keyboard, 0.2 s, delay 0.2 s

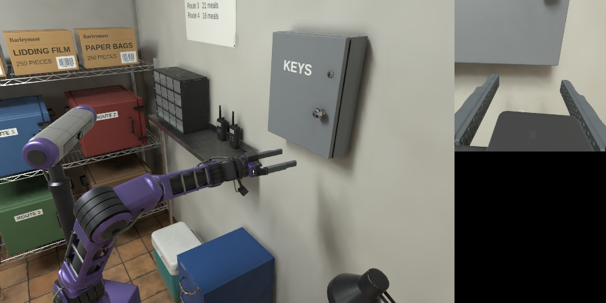R 182 432 877, 94 -6 32, 32 0 -95, 80. Camera 1731, 0 42 91, 100 1 0

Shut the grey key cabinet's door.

esc
